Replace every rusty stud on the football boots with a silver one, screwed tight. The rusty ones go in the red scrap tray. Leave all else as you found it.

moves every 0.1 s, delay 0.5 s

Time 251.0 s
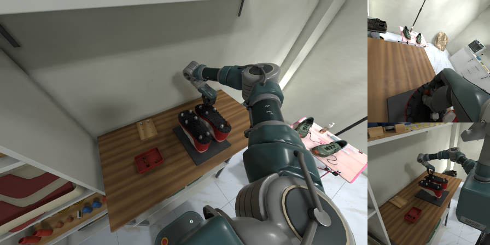C549 R539624390500600500597500475003t515534624i516560625m507544572r490540564l479539558e560554332 E470549

R501499499500452501500i502486495m500500497r500501498l500501498e539499477
R501500499500452501500
R501500499500452501500t501516495m500500497r500501498l500501498
R502500499501451500500
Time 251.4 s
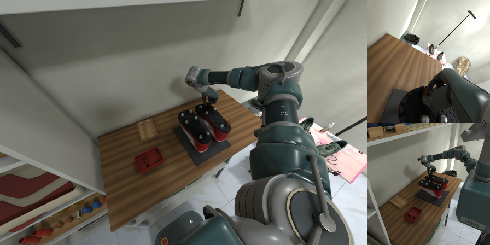C549 R539624390500600500595500531004t515533624i516559625m507544568r490540560l479539555e570551328 E470549

R502500499500451500500
R502500499501462501500m500501499r499502499l500501499
R502500500501480501500
hold
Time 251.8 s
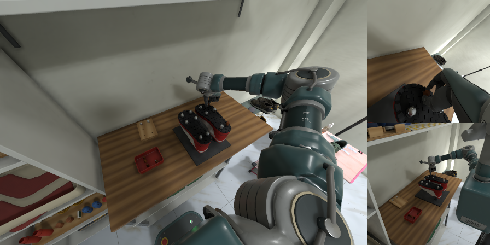C549 R539624390500600499555501584004t516533624i516559625m507544565r490540558l479540553e585551320 E470549

hold
hold
R501500499499502500500t499508498i501493498
R501500499499504500500t499500500i500499500
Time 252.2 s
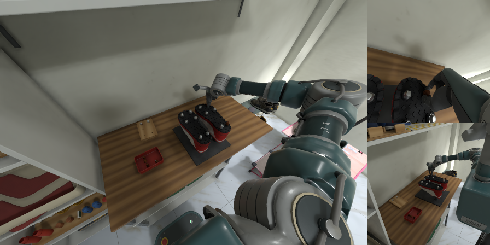C549 R539624390500600500499500600004t517534624i516560625m507545563r490542556l478541551e596554310 E470549

R501500499500506500500t500499500i500501500
R501500499500510500500t500499500i500502500
R500500499500527500500t500498500i500502500e485493514
R499499499500545500500t500498500i500503500
R497498499501556500500t499495500i499504500m500499504r500500503l500499503
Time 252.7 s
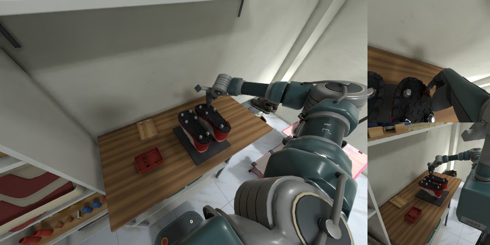C549 R539624391500600501497499600004t517533624i516560625m507545563r490542556l478542551e597554309 E470549

R497498499500559499500i499504500r500499504
R498499499500559499500m499500505r500498507l501498506
R499499498500559499500t499499500m499500503e451498528
R499499498500559499500t499500500m500498505r500500503l500500503
